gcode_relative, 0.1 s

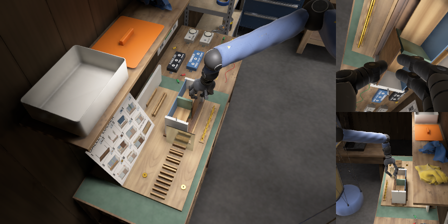R 889 -420 267, 22 -25 -94, 88 46 8, 15, tips 0 -20 177, 15 18 178, -15 18 178. Base. Camera 615 493 1332, 28 -54 -79, -89 -45 -1

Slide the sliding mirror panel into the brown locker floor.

G91 G1 X-5.4 Y12.3 Z1.0 A-0.6 B-0.4 C4.0 S15.0
